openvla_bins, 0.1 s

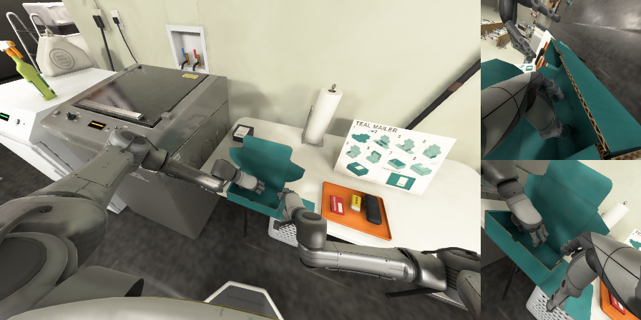R 174 204 676, -9 52 85, 11 -84 53, 104, tips 9 -10 133, 25 113 135, 7 112 136, -11 113 131. L 59 151 834, 20 37 91, -93 -20 29, 59, tips 12 -13 134, 25 -88 135, 7 -88 135, -11 -89 131. Base. Head 11 46. Camera 1467, 0 -69 -72

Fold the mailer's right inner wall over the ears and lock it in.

130 136 127 141 134 131 255 128 128 128 128 128 128 128 128 128 128 128 128 128 128 128 128 128 128 149 128 128 128 128 128 128 128 128 128 128 128 128 128 128 128 128 128
